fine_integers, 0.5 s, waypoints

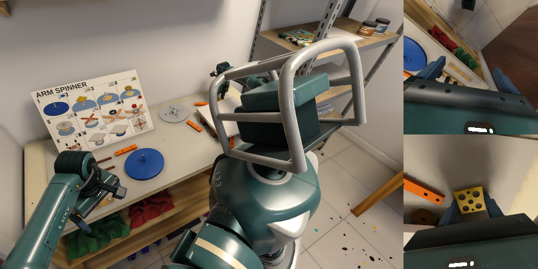R 427 -648 22, 0 0 -100, -20 -98 0, 58. L 388 221 187, 0 0 -100, -4 100 0, 110. Base. Camera 41 331 771, 31 -63 -71, -87 -49 5
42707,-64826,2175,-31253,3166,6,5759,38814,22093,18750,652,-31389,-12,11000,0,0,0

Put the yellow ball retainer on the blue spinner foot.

42998,-62843,8853,-31326,2381,-2,4900,38829,22071,18740,651,-31390,-12,11000,-1,2,0
